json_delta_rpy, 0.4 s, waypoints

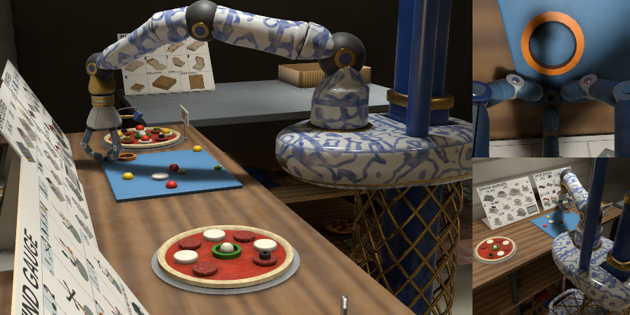R 596 -316 14, 0 0 -100, 57 82 0, 23, tips 0 -18 132, 17 10 133, -17 10 132. Base. Camera 743 1281 459, -30 -91 -27, -95 31 -1

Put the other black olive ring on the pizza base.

{"arm": {"position": {"x": 0.0, "y": 0.0, "z": 0.1}, "grip": 0.08, "thumb": {"thumb_x": 0.0, "thumb_y": 4.3, "thumb_z": 0.1}, "index": {"index_x": -6.0, "index_y": -4.2, "index_z": 0.0}, "middle": {"middle_x": 6.0, "middle_y": -3.0, "middle_z": 0.0}}}
